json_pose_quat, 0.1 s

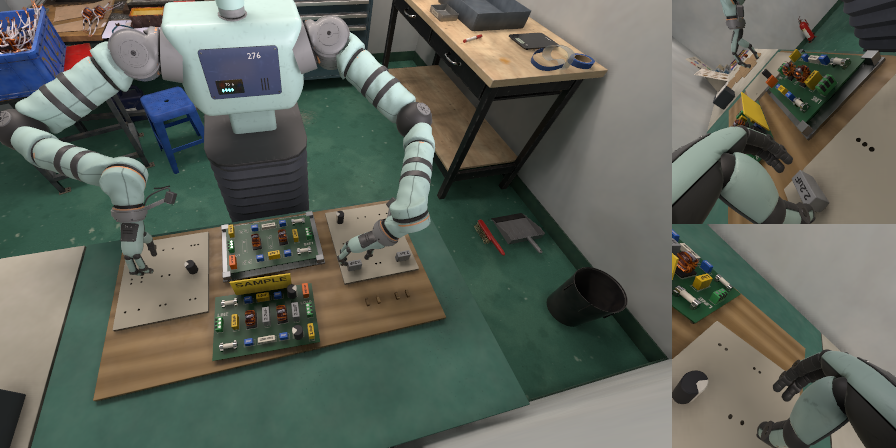R 445 -284 98, 0 0 -100, 97 -25 0, 33, tips 12 17 104, 21 62 106, 5 62 106. L 525 207 72, 0 -1 -100, 0 100 -1, 44, tips 13 -11 104, 20 -68 105, 6 -68 105. Base. Camera 897 32 757, -57 17 -80, 23 97 5
{"right": {"position": [0.445, -0.284, 0.098], "rotation": [0.001, 0.791, 0.612, -0.002], "gripper": 0.033, "thumb": [0.012, 0.017, 0.104], "index": [0.021, 0.062, 0.106], "middle": [0.005, 0.062, 0.106]}, "left": {"position": [0.525, 0.207, 0.072], "rotation": [0.002, 0.002, -1.000, 0.004], "gripper": 0.044, "thumb": [0.013, -0.011, 0.104], "index": [0.020, -0.068, 0.105], "middle": [0.006, -0.068, 0.105]}, "base": [0.000, 0.000, 0.000]}

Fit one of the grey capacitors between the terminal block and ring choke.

{"right": {"index": [0.021, 0.061, 0.106]}, "left": {"position": [0.524, 0.206, 0.072], "rotation": [-0.001, 0.002, -1.000, 0.001], "index": [0.020, -0.067, 0.105]}}
